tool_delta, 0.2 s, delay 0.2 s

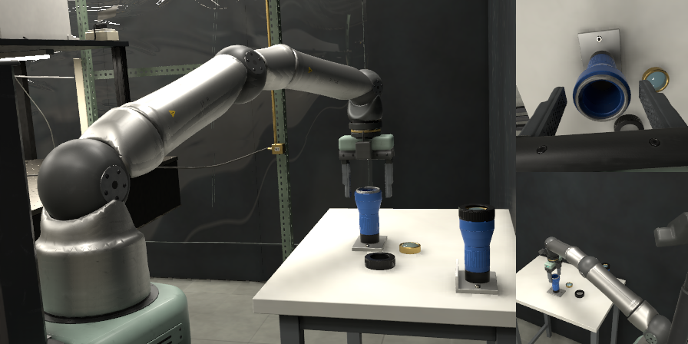R 220 290 1398, 0 100 0, 95 0 -32, 76. Base. Camera 410, -1 16 99, 100 7 0

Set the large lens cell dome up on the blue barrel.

R496508471500502494506 B500500500
